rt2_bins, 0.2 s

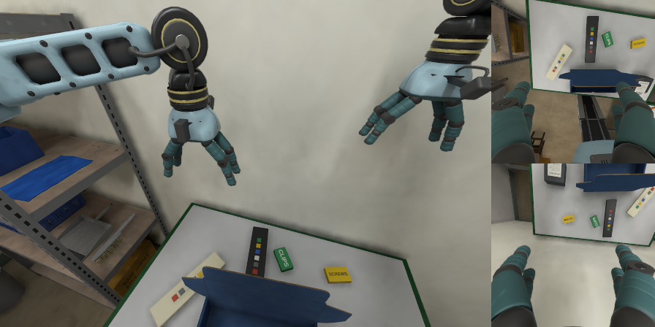R 522 -230 592, 0 0 -100, 0 100 0, 112, tips 19 -66 131, 19 66 131, -19 66 131, -19 -66 131. L 414 160 534, 0 0 -100, 0 -100 0, 112, tips 19 66 131, 19 -66 131, -19 -66 131, -19 66 131. Base. Head 11 37. Camera 142 17 771, 78 15 -60, 19 -98 0

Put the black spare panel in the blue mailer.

0 128 128 128 128 128 128 0 128 128 128 128 128 128 128 128 128 128 128 128 128 128 128 128 128 128 0 128 128 128 128 128 128 128 128 128 128 128 128 149 126 129 128 128
